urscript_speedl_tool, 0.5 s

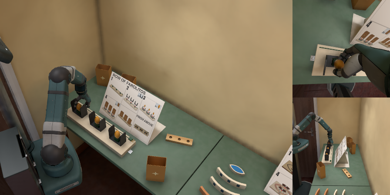R -403 1360 1276, -57 80 -18, 76 60 25, 35, tips 17 23 124, 25 73 126, 7 73 126. Base. Camera 1451, 2 70 71, 100 -2 0

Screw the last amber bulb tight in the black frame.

speedl(in_tool([0.005, -0.003, 0.003, 0.00, -1.21, -1.60]), a=5)
rq_move(160)
set_thumb([-0.001, 0.003, 0.000])
set_index([-0.001, -0.004, 0.000])
set_middle([-0.001, -0.005, -0.001])
set_base([0.000, 0.000, 0.000])
